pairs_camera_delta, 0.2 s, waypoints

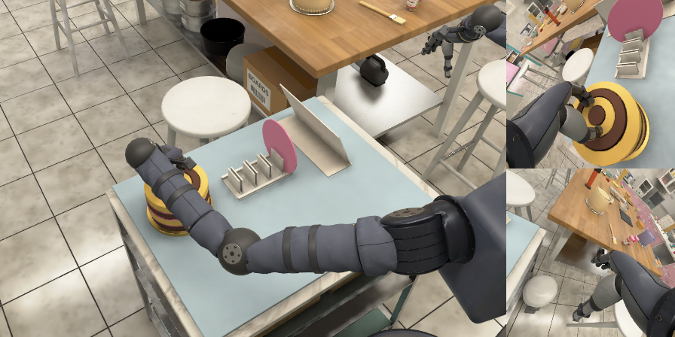R 531 -308 1456, 0 67 74, -31 -70 64, 96, tips 15 -12 123, 21 106 124, 4 106 125, -13 107 122, -28 104 102. L -205 28 1315, 0 68 73, -23 71 -66, 48, tips 15 -15 124, 23 -79 125, 7 -78 125, -10 -41 62, -21 -40 56. Base. Camera 1128, 0 -67 -74

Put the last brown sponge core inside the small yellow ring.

R: position x=+0 y=+0 z=+0 thumb thumb_x=+0 thumb_y=+0 thumb_z=+0 | L: position x=+0 y=+0 z=+0 rotation rx=+0.0 ry=-0.1 rz=+0.0 grip=+4 thumb thumb_x=+0 thumb_y=+2 thumb_z=+0 index index_x=+0 index_y=+0 index_z=+0 middle middle_x=+0 middle_y=-2 middle_z=+0 ring ring_x=+0 ring_y=+0 ring_z=+1 little little_x=+0 little_y=+0 little_z=+1 | base forward=+0 left=+0 turn_left=+0.0
